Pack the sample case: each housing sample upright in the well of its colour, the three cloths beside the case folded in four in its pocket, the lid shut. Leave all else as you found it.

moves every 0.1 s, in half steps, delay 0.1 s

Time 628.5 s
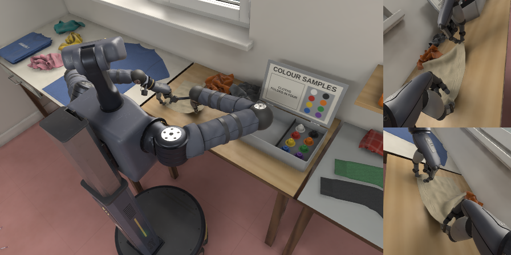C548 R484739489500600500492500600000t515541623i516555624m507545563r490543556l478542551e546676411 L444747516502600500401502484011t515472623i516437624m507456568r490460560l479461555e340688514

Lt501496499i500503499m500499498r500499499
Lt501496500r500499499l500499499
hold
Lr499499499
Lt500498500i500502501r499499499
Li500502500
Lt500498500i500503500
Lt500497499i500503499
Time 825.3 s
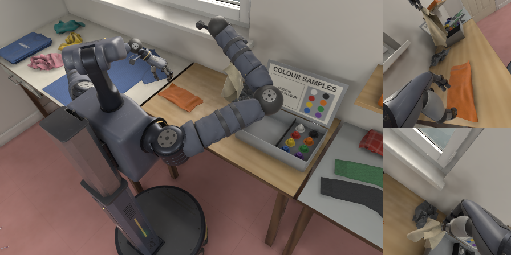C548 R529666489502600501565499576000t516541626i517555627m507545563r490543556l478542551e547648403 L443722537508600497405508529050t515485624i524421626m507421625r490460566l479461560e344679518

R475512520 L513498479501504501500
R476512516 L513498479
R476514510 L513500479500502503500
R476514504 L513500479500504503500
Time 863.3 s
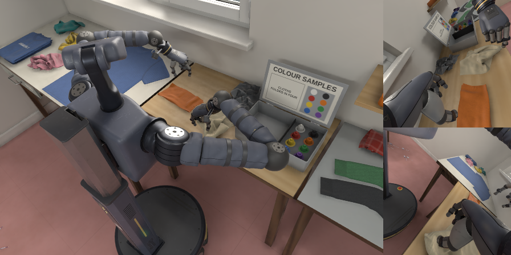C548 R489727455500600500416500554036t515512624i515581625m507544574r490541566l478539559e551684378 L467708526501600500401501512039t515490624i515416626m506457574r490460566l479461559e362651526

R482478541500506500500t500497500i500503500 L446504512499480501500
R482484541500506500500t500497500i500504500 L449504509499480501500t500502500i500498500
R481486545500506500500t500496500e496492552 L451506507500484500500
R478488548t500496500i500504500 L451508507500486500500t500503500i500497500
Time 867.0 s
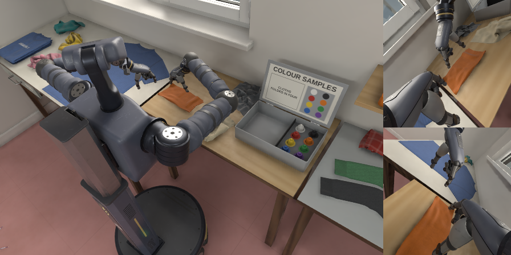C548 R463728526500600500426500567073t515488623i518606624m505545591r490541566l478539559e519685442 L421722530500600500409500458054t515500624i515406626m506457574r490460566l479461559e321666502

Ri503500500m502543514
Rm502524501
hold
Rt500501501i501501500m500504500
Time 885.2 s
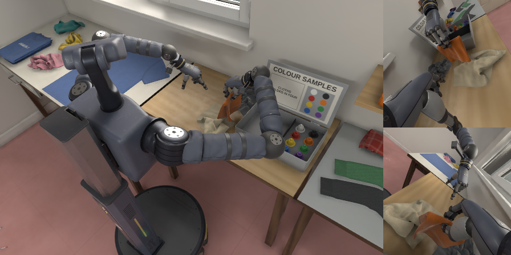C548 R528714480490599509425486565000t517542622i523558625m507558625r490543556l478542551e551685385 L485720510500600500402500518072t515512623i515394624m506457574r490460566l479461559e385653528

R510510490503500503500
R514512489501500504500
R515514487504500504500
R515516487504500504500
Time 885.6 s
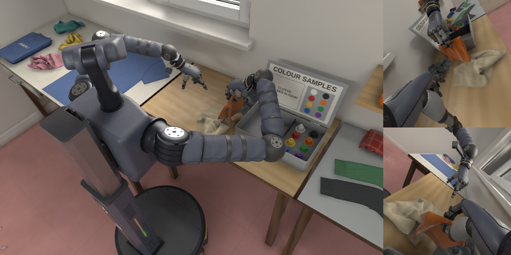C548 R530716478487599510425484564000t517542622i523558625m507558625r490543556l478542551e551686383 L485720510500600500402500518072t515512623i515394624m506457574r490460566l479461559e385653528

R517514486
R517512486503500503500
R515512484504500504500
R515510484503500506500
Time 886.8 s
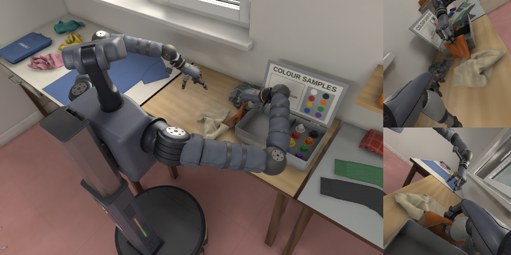C548 R541723469477596519427471562000t517543622i523558625m507558625r490543556l478542551e550689373 L485720511500600500402500518072t515512623i515394624m506457574r490460566l479461559e385653528

R518508484504500504500
R518508484504500504500
R518508484504500507500
R518508481504500507500
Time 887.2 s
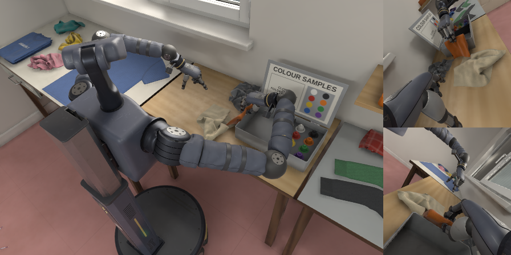C548 R545724465473594523429465561000t517543622i523558625m507558625r490543556l478542551e549691369 L485720510500600500402500518072t515512623i515394624m506457574r490460566l479461559e385653528

R520508483506500506500m499490495
R520510483504500504500
R518512484504500504500
R517512486506500506500
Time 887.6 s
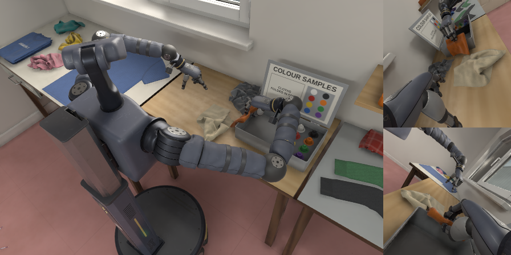C548 R548726462470592525430461560000t517543622i523558625m507558625r490543556l478542551e549692368 L485720510500600500402500518072t515512623i515394624m506457574r490460566l479461559e385653528

R514514489504500507500
R511516489503500506500
R510516490504500504500
R508520491504500504500
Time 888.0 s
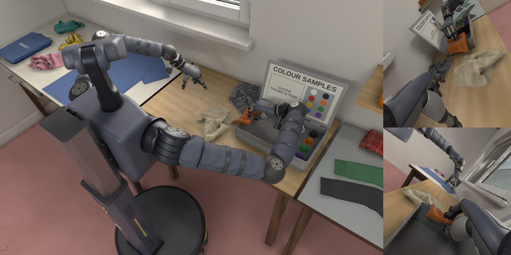C548 R551729459466590529432456558000t517543622i523558625m507558625r490543556l478542551e548693367 L485720510500600500402500518072t515512623i515394624m506457574r490460566l479461559e385653528

R508522494504500504500
R507522496504500504500
R504520496504500504500
R503514497
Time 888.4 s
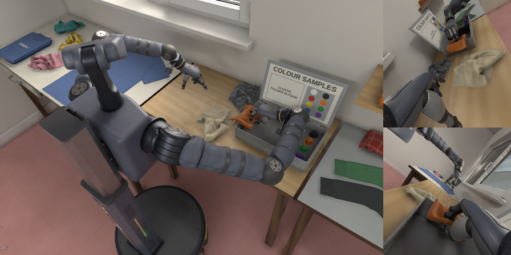C548 R553734458463587532433452557000t517543622i523558625m507558625r490543556l478542551e547696367 L485720510500600500402500518072t515512623i515394624m506457574r490460566l479461559e385653528

R501508499
R500504500
hold
hold
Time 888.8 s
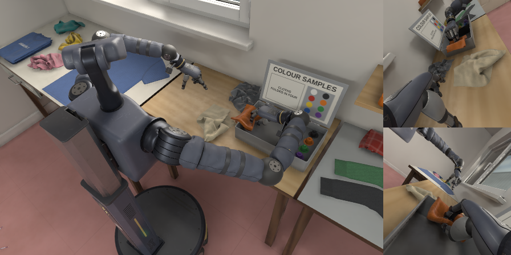C548 R553735458463587532434451556000t517543622i523558625m507558625r490543556l478542551e547697367 L485720510500600500402500518072t515512623i515394624m506457574r490460566l479461559e385653528

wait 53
R500502500
R501504499
R503508497
R504510496
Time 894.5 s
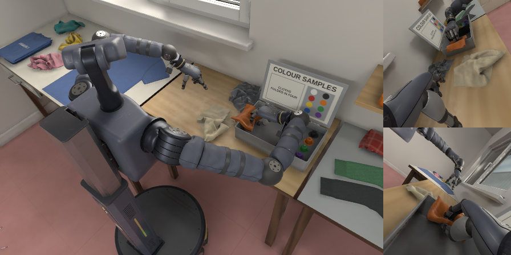C548 R553736458463587532434451556000t517543622i523558625m507558625r490543556l478542551e547697367 L485720510500600500402500518072t515512623i515394624m506457574r490460566l479461559e385653528

R506512494
R507512493e501498501
R508512491e501498501
R508512491501500501500e501500501
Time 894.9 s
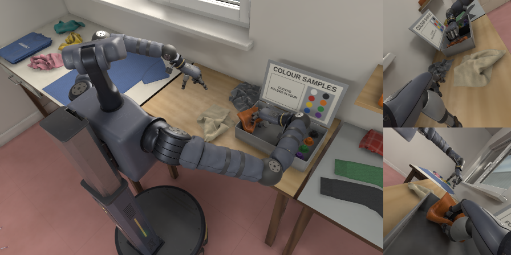C548 R554738457463587532434451556000t517543622i523558625m507558625r490543556l478542551e546697368 L485720510500600500402500518072t515512623i515394624m506457574r490460566l479461559e385653528

R508512491
R511510491
R513508490
R511508489499500499500
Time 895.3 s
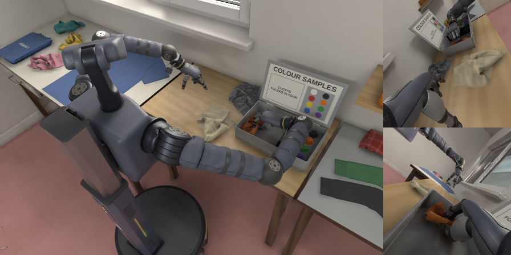C548 R556741455462587533434450556000t517543622i523558625m507558625r490543556l478542551e546698368 L485720510500600500402500518072t515512623i515394624m506457574r490460566l479461559e385653528

R511506489
R514504489497500497500
R514502489496500496500
R513502490496500496500
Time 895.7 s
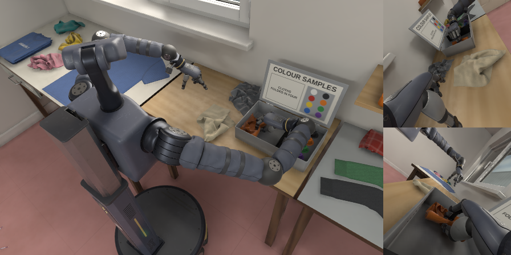C548 R559742453463587532434451557000t517543622i523558625m507558625r490543556l478542551e546698368 L485720510500600500402500518072t515512623i515394624m506457574r490460566l479461559e385653528

R511502489496500496500
R511502489494500494500
R513500490493500490500
R513500490491500489500
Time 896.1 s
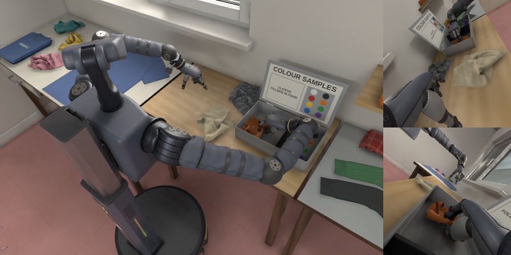C548 R562743450466590529432456558000t517543622i523558625m507558625r490543556l478542551e547696368 L485720510500600500402500518072t515512623i515394624m506457574r490460566l479461559e385653528

R511500491489500486500
R510500490487500485500
R510498490487500485500
R508496494489500486500
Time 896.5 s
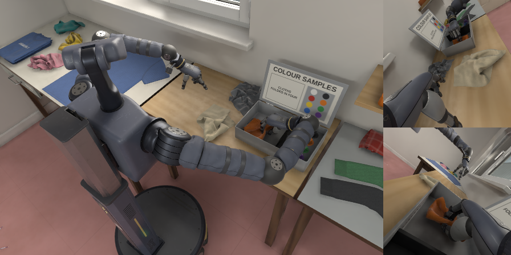C548 R565743448475594521428467561000t517543622i523558625m507558625r490543556l478542551e548694366 L485720510500600500402500518072t515512623i515394624m506457574r490460566l479461559e385653528

R504498496490500490500
R503500497493500493500t501516494
R503500497
hold
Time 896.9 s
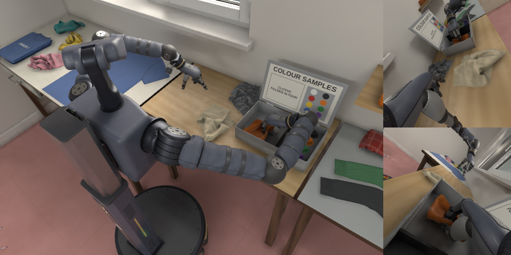C548 R566743447483598514426478563000t517543623i523558625m507558625r490543556l478542551e548692366 L485720510500600500402500518072t515512623i515394624m506457574r490460566l479461559e385653528

Rt501516493i498490496
hold
hold
hold
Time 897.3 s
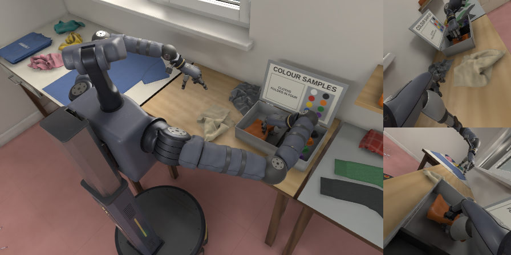C548 R566743446483598514426478563000t517543623i523558625m507558625r490543556l478542551e548692365 L485720510500600500402500518072t515512623i515394624m506457574r490460566l479461559e385653528

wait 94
R500500500496500496500
R501500499493500490500t500511495i499492497m499492496r500499501l501499501
R503498497491500489500t499498499i500500499m499500498r500497503l501498505
R503498497491500489500t499491501i501502500m500503500r500498506
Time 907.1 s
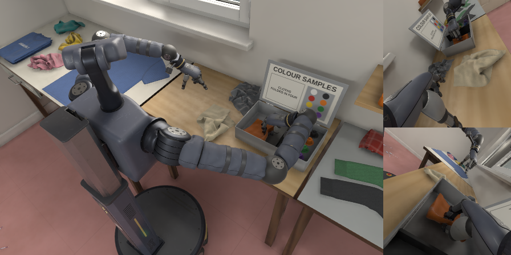C548 R567743446487599511425483564001t516543623i523558625m506558625r490543556l478542551e549691365 L485720510500600500402500518072t515512623i515394624m506457574r490460566l479461559e385653528

R503498497491500489500t499481502i501512501m500512501l501498507
R504500496491500489500t499487502i501506501m500507501r500500504l500499504
R506498494491500492500t499486501i500511500m500511500l500499503
R504496496493500493500t500497500i500502500m500502500r500500502
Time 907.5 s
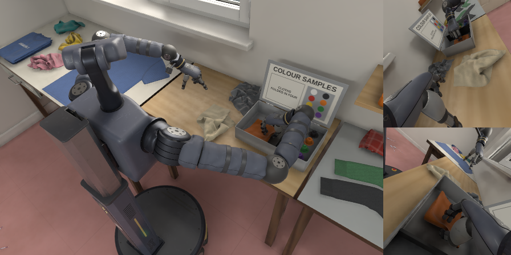C548 R568743445495600504424493565024t515527624i524566626m506566625r490541563l479539558e549689365 L485720510500600500402500518072t515512623i515394624m506457574r490460566l479461559e385653528

R503492497494500494500t500493500i500508500m500507500r500500502
R503488497496500496500t500498500i500502500m500502500r500500502
R503484497497500497500t500495500i500505500m500505500r500500502
R500482500497500497500
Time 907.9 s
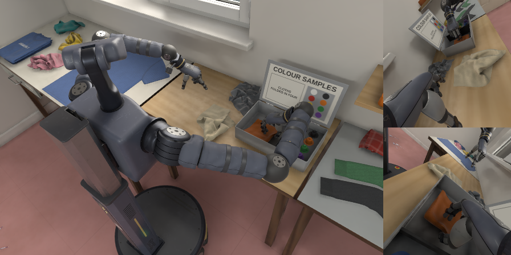C548 R569741444499600500424499565036t515521624i524572625m506572625r490541565l479539559e549688365 L485720510500600500402500518072t515512623i515394624m506457574r490460566l479461559e385653528

R499478501t500496500i500504500m500504500e504484499
R497472503t500497500m500503500
R496464504i500502500
R492460506t500497500i500503500m500503500
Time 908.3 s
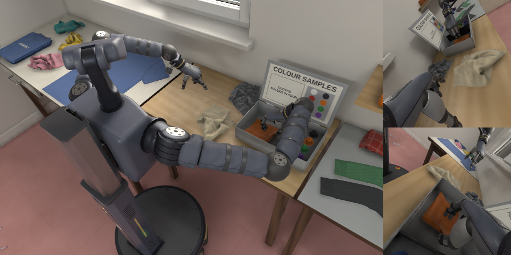C548 R569736445500600500424500565044t515518624i524576626m506577625r490541566l479539559e550685365 L485720510500600500402500518072t515512623i515394624m506457574r490460566l479461559e385653528

R489452511t500497500
R483446517t500496500i500503500m500503500
R475444526i500503500m500503500
R468444533t500497500i500503500m500503500
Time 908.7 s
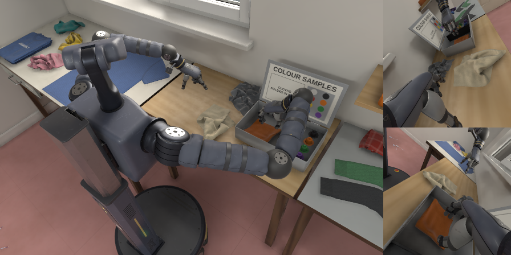C548 R566725447500600500424500565050t515514624i524579626m506580625r490541566l479539559e551683365 L485720510500600500402500518072t515512623i515394624m506457574r490460566l479461559e385653528

R465452538t500497500i500503500m500503500
R462460541t500496500i500503500m500503500
R465470538
R469480531
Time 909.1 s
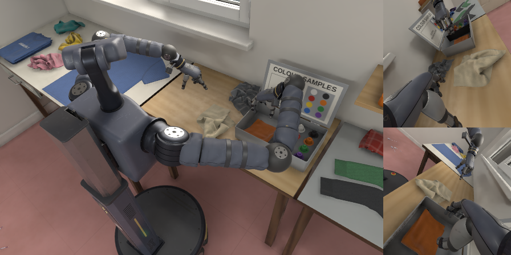C548 R557715456500600499424500565059t514510624i524583626m506584625r490541566l479539559e552681371 L485720511500600500402500518072t515512623i515394624m506457574r490460566l479461559e385653528

R478488523
R485494516
hold
R499500501
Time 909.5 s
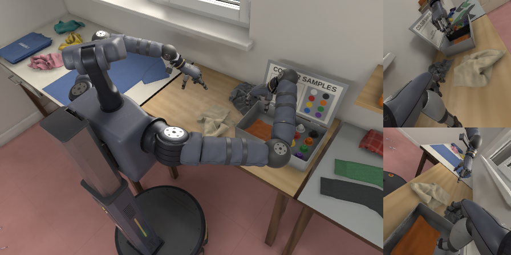C548 R554713460500600499424500565059t514509624i524584626m506584625r490541566l479539559e552681374 L485720510500600500402500518072t515512623i515394624m506457574r490460566l479461559e385653528

hold
hold
R500500500
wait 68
Li502500500m499500506
Li504500500m499493525
Li507500500m499469545
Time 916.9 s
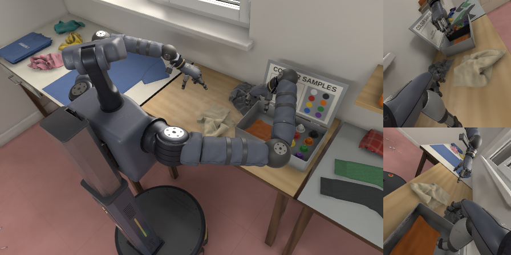C548 R554713460500600500424500565060t514509624i524584626m506584625r490541566l479539559e552681374 L485720510500600500402500518072t515512623i517395624m504457582r490460566l479461559e385653528

Li507500500m501443543
Li502501501m503444526
Li501501501m500463507
Lm500486500
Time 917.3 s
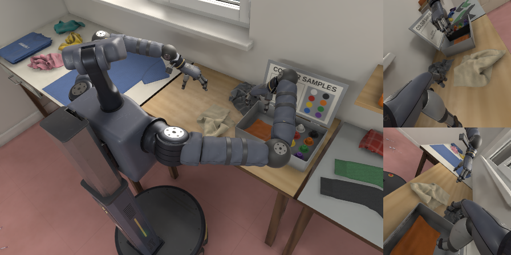C548 R554713460500600500424500565060t514509624i524584626m506584625r490541566l479539559e552681374 L485720510500600500402500518096t515512623i523393624m507402626r490460566l479461559e385653528

hold
Lt500499500
L503502497500498500500
L508504494499494501500t500497501
L515506487499490501500i500503501m500503500
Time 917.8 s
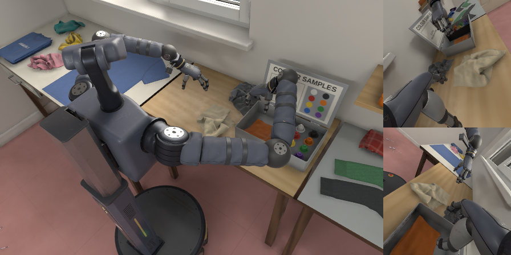C548 R554713460500600499424500565060t514509624i524584626m506584625r490541566l479539559e552681374 L485720510500600500401500517096t515511623i524394624m507394625r490460566l479461559e386653528

L522510483497488503500t500495501i500505501m500505500
L528514477496484504500
L530518479496482504500t500494500i500505500m500505500e542490494
L528520480497482503500i500504500m500505500
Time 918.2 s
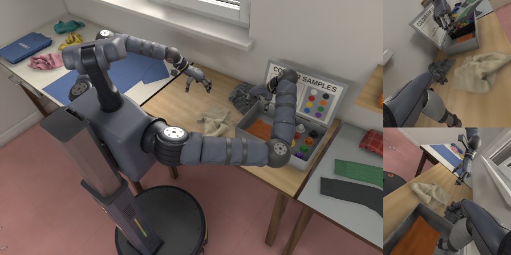C548 R554713460500600499424500565060t514509624i524584626m506584625r490541566l479539559e552681374 L489722507498600497400498509093t515507624i523399626m506398625r490460566l479461559e391653528

L524522481496480504500t500495500i500505500m500505500
L522526483496480504500t500496500i500505500m500505500
L520526486496482504500t500494500i500505500m500505500
L517528489496484504500i500504500m500505500
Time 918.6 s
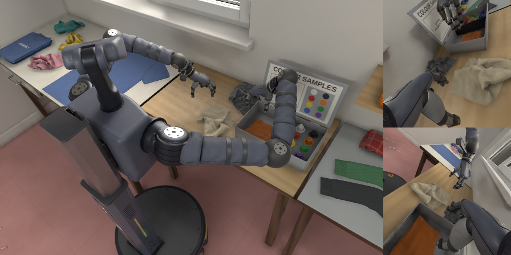C548 R554713460500600500424500565060t514509624i524584626m506584625r490541566l479539559e552681374 L495727503495600494400495495081t515501624i523405626m506404625r490460566l479461559e399652526

L514530489497484503500t500494500i500505500m500505500
L513532490497486503500i500505500m500505500
L511532491496488501500t500496500i500501500m500501500
L508532494496488501500t500489500i500504500m500505499r500500498l500500499e518512496
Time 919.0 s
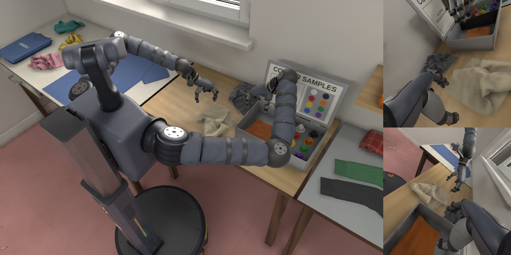C548 R554713460500600500424500565060t514509624i524584626m506584625r490541566l479539559e552681374 L498734500493599490402491482068t515494624i523412625m506411625r490460566l479461559e406656525

L507530496497490503500t500498500i500501500m500501500r499500500l500500501e518514496
L504522499499494501500t500494500i500504500m500504500r500500499l500500499e511510497
L501516499499496501500t500502500r500500501l500500501e503510500
L501516499e503512500
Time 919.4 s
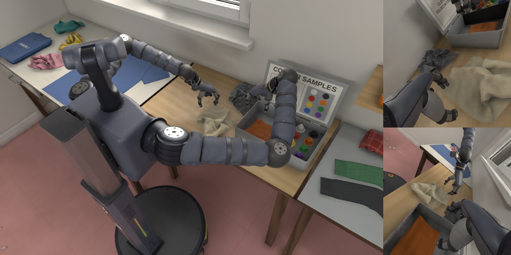C548 R554713460500600500424500565060t514509624i524584626m506584625r490541566l479539559e552681374 L499740499492599488403490477061t515489624i523414625m506413625r490460565l479461559e409658524

L501520499e507512499
L500522500
L500518500
L500514500
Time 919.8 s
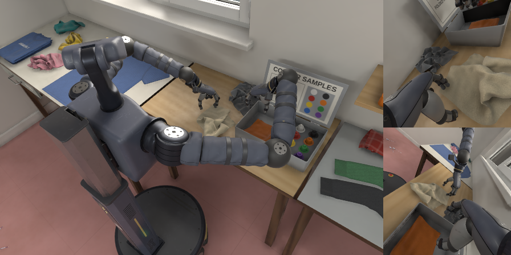C548 R554713460500600500424500565060t514509624i524584626m506584625r490541566l479539559e552681374 L500744499492599487404489476059t515490624i523416625m506415625r490460566l479461560e410661524

L499510501
L496506501
L490504504
L483504509
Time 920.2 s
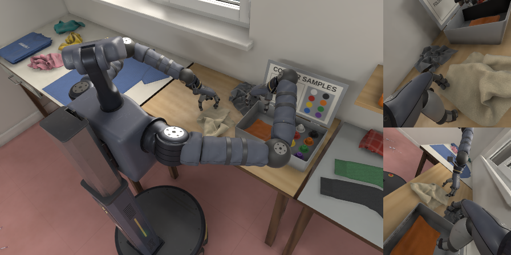C548 R554713460500600500424500565060t514509624i524584626m506584625r490541566l479539559e552681374 L500746499493599488403490476059t515490624i523416626m507415625r490460566l479461560e410662524

L476502513
L472502517
L469502520
L469502520m499501501
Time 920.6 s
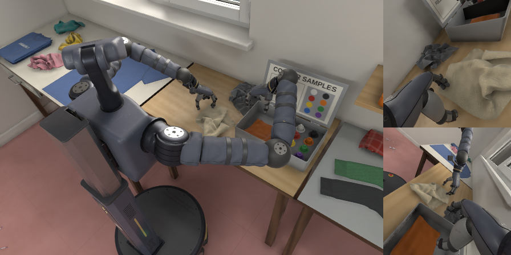C548 R554713460500600500424500565060t514509624i524584626m506584625r490541566l479539559e552681374 L495746502493599488403490476059t515490624i523416625m507415625r490460566l479461560e406662526

L469502520e470494507
L470504521e472490506
Re501496499 L472504523
L473504524
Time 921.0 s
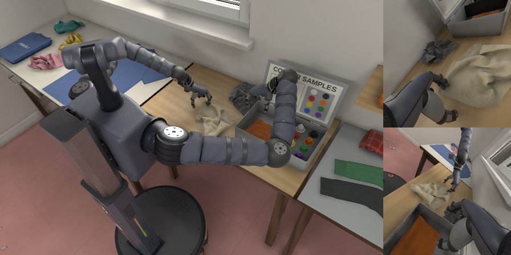C548 R554713460500600500424500565060t514509624i524584626m506584625r490541566l479539559e552681374 L489745506493599488403490476059t515490624i523416626m506416625r490460566l479461560e399661527

L475504526
L476504527m500499500
L479504524
L487504516
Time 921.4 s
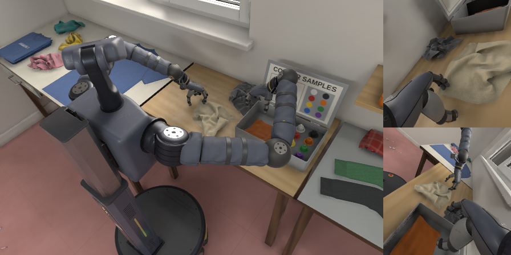C548 R554713460500600500424500565060t514509624i524584626m506584625r490541566l479539559e552680374 L484745511493599488403490476059t515490624i523416625m506417625r490460566l479461560e394660528

Lm500499501
hold
hold
L493504513m500498501
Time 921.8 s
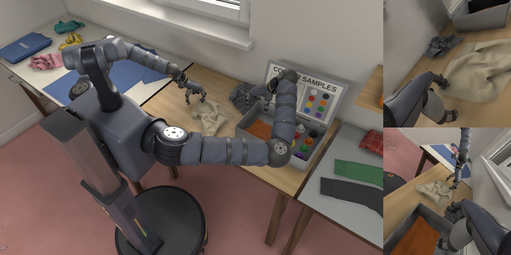C548 R554713460500600500424500565060t514509624i524584626m506584625r490541566l479539559e552680374 L483746513493599488403490476059t515490624i523416626m507416625r490460566l479461560e392660528

L486504526
R497498503500502500500 L482504533
R492498506500504500500 L480504531m499498500
R485496510500506500500 L482504533
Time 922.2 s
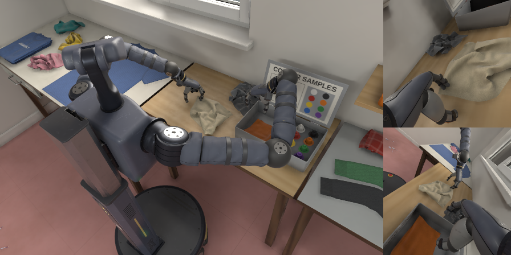C548 R553713460500600500425500566060t514509624i524584626m506584625r490541566l479539559e552680374 L480745518493599488403490476060t515490624i523416625m507415625r490460566l479461560e388660529

R479496513500508500500 L482504533e489496500
R475494517500512500500 L482504533
R470494519500514500500 L482502533
R469494520501516499500 L483504531
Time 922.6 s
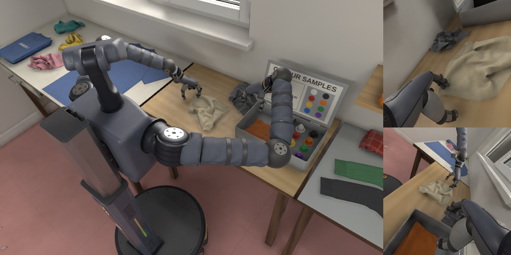C548 R548712463500600499430500572060t514509624i524584626m506584625r490541566l479539559e552681374 L476745525493599488403490476060t515490624i523416626m506415625r490460566l479461560e384660529

R469496520500516500500 L483504531m499500501
R472496517500514500500 L483504531
R472496517500514500500 L483504531
R475498517500514500500 L483504531
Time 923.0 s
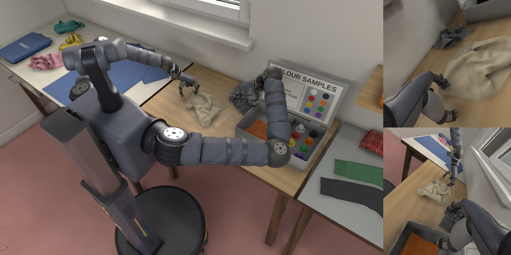C548 R543711467500600500438501578060t514509624i524584626m506584625r490541566l479539559e552681374 L474745531493599488403490476060t515490624i523416626m506415625r490460566l479461560e382661529

R476498516500514500500e500494500 L485504533
R476500516500514500500e500494500 L489504534
R477500514499516501500 L493504535
R477502514499516501500 L496504535
